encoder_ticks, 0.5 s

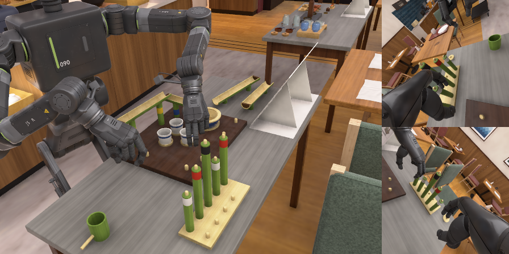R joints 60 29 -41 91 58 -82 2, 561 -130 269, 0 0 -100, 78 63 0, 37, tips 15 21 125, 24 73 126, 6 73 125, -10 40 66, -21 39 60. L joints 88 41 -98 95 73 -45 23, 538 118 200, 0 0 -100, -79 62 0, 53, tips 15 -13 124, 24 -80 125, 6 -81 125, -10 -40 66, -22 -39 59. Torso joints 326. Base. Camera 1198 -459 801, -63 55 -54, 69 72 -6
2729,2382,1581,3080,2703,1116,2071,37,15,21,125,24,73,126,6,73,125,-10,40,66,-21,39,60,3048,2518,932,3131,2881,1536,2306,53,15,-13,124,24,-80,125,6,-81,125,-10,-40,66,-22,-39,59,326,0,0,2048

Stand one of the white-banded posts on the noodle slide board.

2727,2382,1581,3081,2703,1118,2071,37,15,20,125,24,73,126,6,73,125,-10,40,66,-21,39,60,3068,2420,958,2903,2930,1499,2295,39,15,-21,124,24,-73,125,6,-74,125,-11,-40,66,-21,-39,60,327,0,0,2048
